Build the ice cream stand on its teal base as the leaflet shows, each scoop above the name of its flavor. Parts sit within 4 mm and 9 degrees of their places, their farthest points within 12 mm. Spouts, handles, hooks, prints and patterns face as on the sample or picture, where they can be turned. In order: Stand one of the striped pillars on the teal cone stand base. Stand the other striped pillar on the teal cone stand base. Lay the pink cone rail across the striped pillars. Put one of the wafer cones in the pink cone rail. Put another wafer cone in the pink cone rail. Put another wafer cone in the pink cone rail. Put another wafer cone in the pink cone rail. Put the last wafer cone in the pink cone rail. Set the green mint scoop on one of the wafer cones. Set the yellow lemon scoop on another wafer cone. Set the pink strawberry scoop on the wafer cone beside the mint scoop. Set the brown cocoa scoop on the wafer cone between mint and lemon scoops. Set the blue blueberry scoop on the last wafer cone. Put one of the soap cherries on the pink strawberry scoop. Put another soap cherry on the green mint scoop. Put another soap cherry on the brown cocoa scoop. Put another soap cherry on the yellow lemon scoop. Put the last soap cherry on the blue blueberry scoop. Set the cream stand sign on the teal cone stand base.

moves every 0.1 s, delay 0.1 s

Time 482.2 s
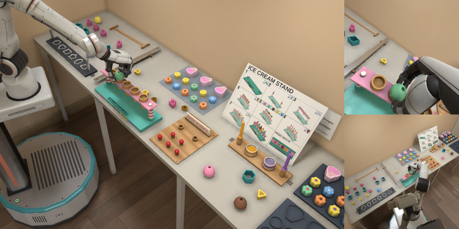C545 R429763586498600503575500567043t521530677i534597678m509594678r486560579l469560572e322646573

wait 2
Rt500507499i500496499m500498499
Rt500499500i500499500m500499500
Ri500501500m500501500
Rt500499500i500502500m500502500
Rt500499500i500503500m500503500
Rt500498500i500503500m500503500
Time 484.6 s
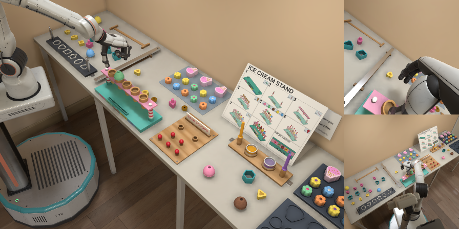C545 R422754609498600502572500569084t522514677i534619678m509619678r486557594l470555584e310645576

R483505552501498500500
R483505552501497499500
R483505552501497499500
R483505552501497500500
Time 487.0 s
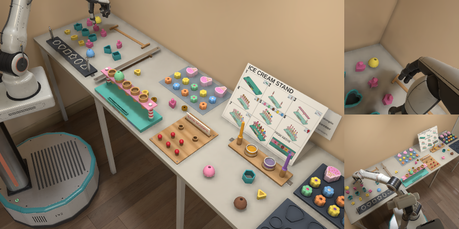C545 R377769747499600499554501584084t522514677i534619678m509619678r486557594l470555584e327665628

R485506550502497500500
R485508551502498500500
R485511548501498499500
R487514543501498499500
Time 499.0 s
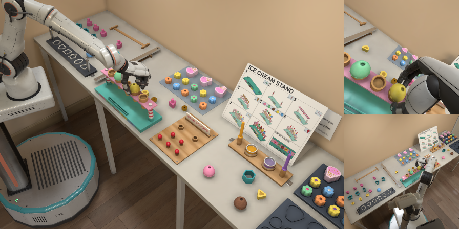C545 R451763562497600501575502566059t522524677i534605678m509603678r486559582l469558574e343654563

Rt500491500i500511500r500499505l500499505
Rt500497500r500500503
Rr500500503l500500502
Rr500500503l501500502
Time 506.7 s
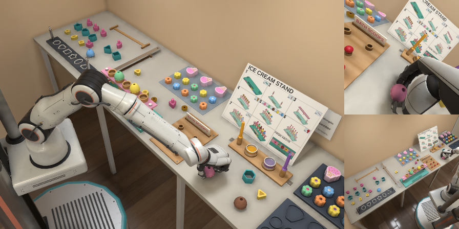C545 R536794461500600500575500566045t521530677i534597678m509596678r486557594l470555584e430674456

Rt501515497i499491498m500494498r500500496l501501496
Rr500500496l501501497
Rr500500496l501501497
R499497500r499501496l500501497
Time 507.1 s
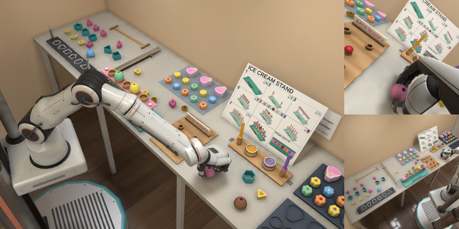C545 R536794461500600500575500566043t521531677i534596678m509595677r486557588l470557579e430674456

R498489500
R498477501r500501496l500501497
R495463505
R491454511r500501497l500501497
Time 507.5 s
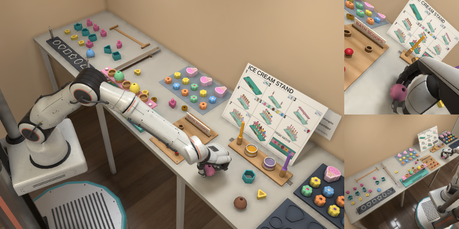C545 R536790461500600500575500566043t521531677i534596678m509595677r486558584l470558575e428672457

R484452518
R478457525r499502498
R472465532
R468473537
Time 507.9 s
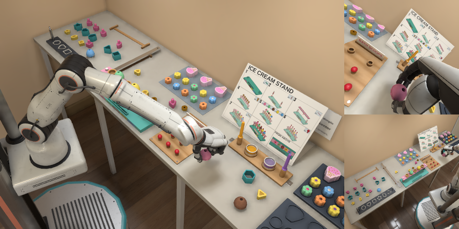C545 R530771468501600500575499566043t521531677i534596678m509595677r486559581l469559573e417662462

R466481539
R464485542
R464488542
R465489541
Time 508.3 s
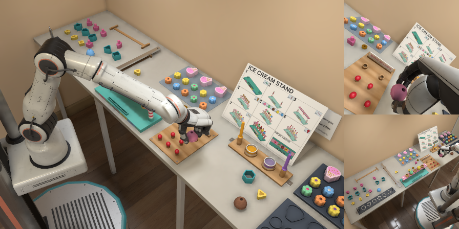C545 R515762485501600500575499566043t521531677i534596678m509595677r486560580l469559573e401652469

R464490542
R464490542
R465489540
R465489540
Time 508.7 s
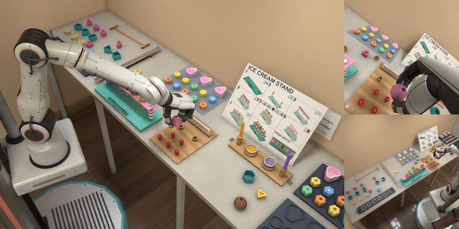C545 R500758503501600500575500566043t521531677i534596678m509595677r486560580l469559573e386647473

R465490541
R465490541501499502500
R464489541
R465489541
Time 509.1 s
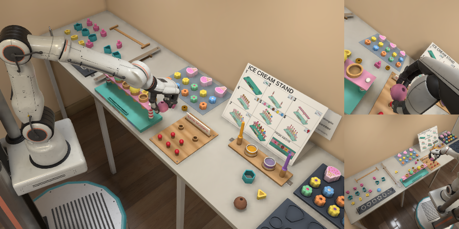C545 R484753521500600500575500566043t521531677i534596678m509595677r486560580l469559573e372645474

R465490541
R465490540
R465489540
R465489541
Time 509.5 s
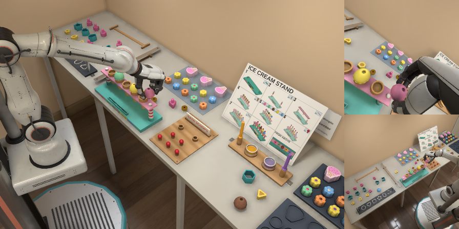C545 R468749539500600499575501566043t521531677i534596678m509595677r486560580l469559573e362645471

R465490542
R465490541
R465489541
R464489541501500502500
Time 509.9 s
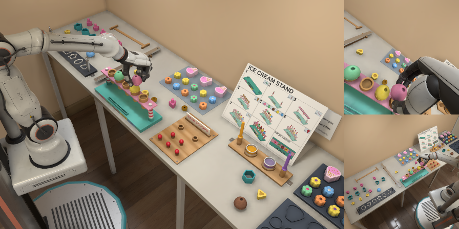C545 R453745557500600499575500566043t521531677i534596678m509595677r486560580l469559573e360645467

R465490541
R465491541
R464493541
R465495540
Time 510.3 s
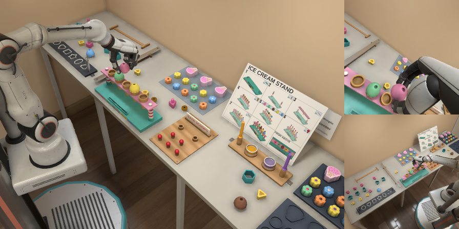C545 R437741576500600499575501566043t521531677i534596678m509595677r486560580l469559573e363645467

R466503539
R467513538
R474526530
R482535521
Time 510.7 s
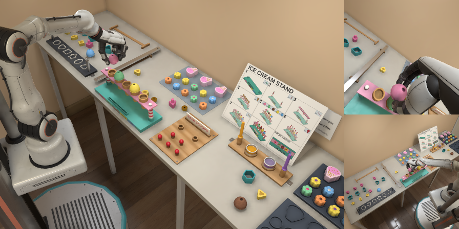C545 R422742593500600499575501566043t521531677i534596678m509595677r486560580l469559573e367645476

R490533510
R497523502
R500511498
R500503498501500501500
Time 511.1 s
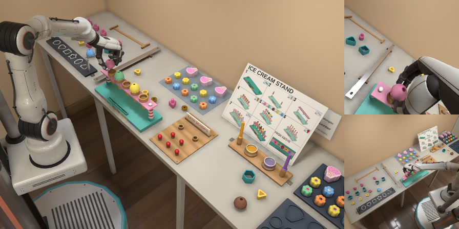C545 R416755600499600499575501566043t521531677i534596678m509595677r486560580l469559573e370646485

Rt503514498r500501499
hold
hold
hold
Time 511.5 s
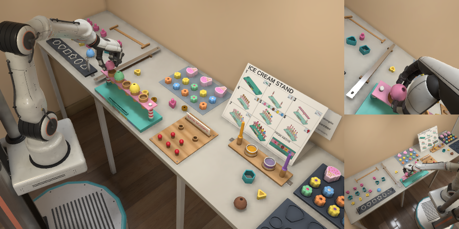C545 R416756600498600500575501566043t522531677i534596678m509595677r486561580l469559572e370646485

R501499498
R502499497
Rt500514497
hold
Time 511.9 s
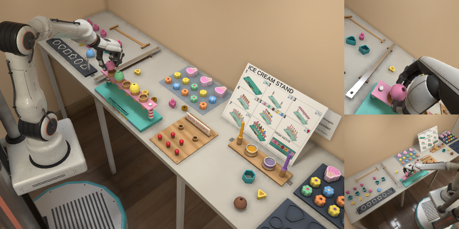C545 R417756599498600500575501566043t522531677i534596678m509595677r486561580l469559572e370646485

hold
R502505497
R504510496
R504511497
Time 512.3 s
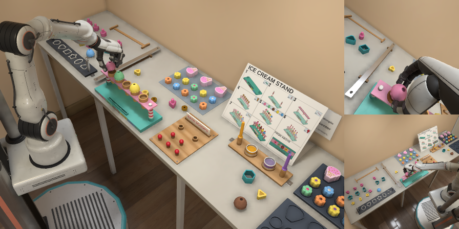C545 R417758599498600500575501566043t521531677i534596678m509595677r486561580l469559572e370646485

R501509498
R500508498
R500507499
R500504499
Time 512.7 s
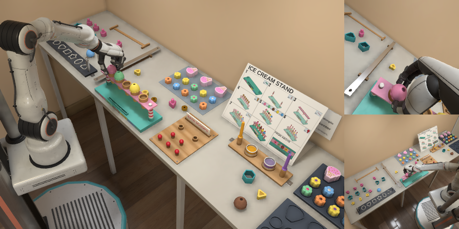C545 R418762598498600500575501566043t521531677i534596678m509595677r486561580l469559572e371646487

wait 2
Rt501507499i500496499m500498499
Rt500499500i500499500m500499500
R500499499i500501500m500501500
Rt500499500i500502500m500502500
Rt500499500i500503500m500503500
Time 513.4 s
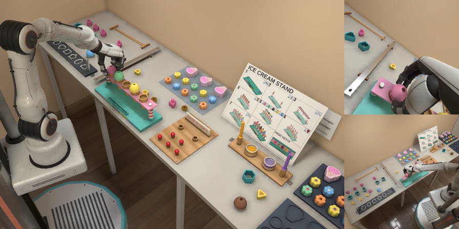C545 R418763598498600500575501566046t521529677i534597679m509596677r486561580l469559572e371646487

Rt500498500i500503500m500503500
Rt500492500i500510500m500510501r500500504l500498504
Rt501488500i499514500m500515501r500499506
Rt501486500i499517500m500518500r500495507l501498508
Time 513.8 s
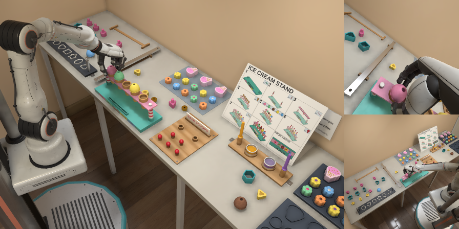C545 R418763598498600500575501566059t521524677i534605679m509604678r486560582l469558575e371646487

Rt500491500r500498507
Rt500497500r500501505l500500504
Rr500501505l500500502
Rl500500502
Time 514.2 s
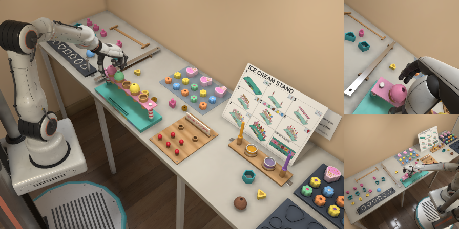C545 R418763598498600500575501566084t521513677i533619679m509619678r486559590l469557581e371646487

hold
R500495499r500499501l501499502
R500487499r500499501
R501477497
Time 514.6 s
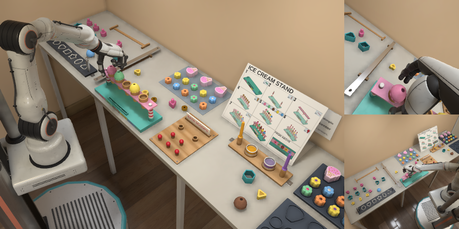C545 R418762598498600500575501566084t521514677i533619679m509619678r486557593l469556584e371646487

R504470493500501500500
R512471483500502500500
R523477471500504500500
R531485461500506500500
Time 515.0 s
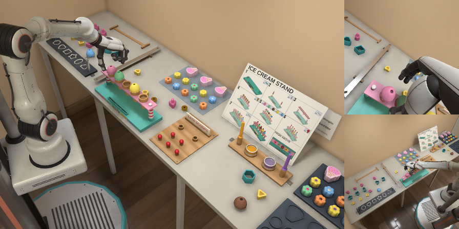C545 R422750593499600500576501565084t521514677i533619679m509619678r486557594l470555584e369645480

R534494457500506500500
R535500456499506500500
R535504456499506500500
R534506457499506499500
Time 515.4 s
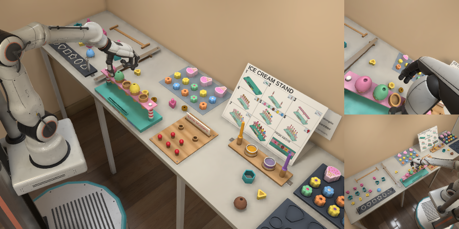C545 R437748575498600501582501558084t521514677i533619679m509619678r486557594l470555584e365645470

R535507456499506499500
R534506457499506499500
R534506457499507499500
R535506457499507499500
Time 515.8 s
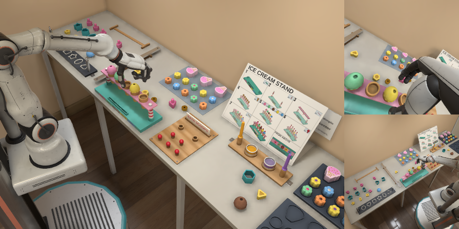C545 R452751557498600501587501550084t521514677i533619679m509619678r486557594l470555584e361645467

R535507457499506499500
R535507456499506499500
R534506456499506499500
R535506456499506498500
